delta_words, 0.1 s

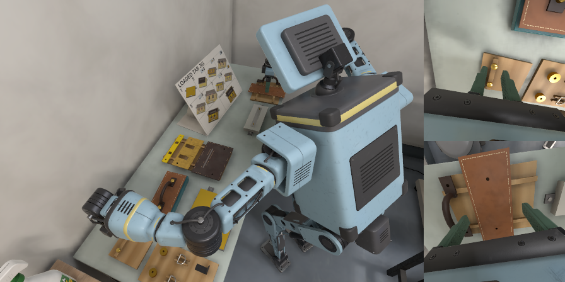R 290 815 1164, 1 100 -1, -26 0 -96, 106. L -342 819 322, 1 100 0, 92 -1 -39, 29. Base. Camera 877, -3 74 67, 100 4 0

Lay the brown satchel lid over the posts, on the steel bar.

R right 1 down 6 away 4 cw 4 L right 0 B500500500
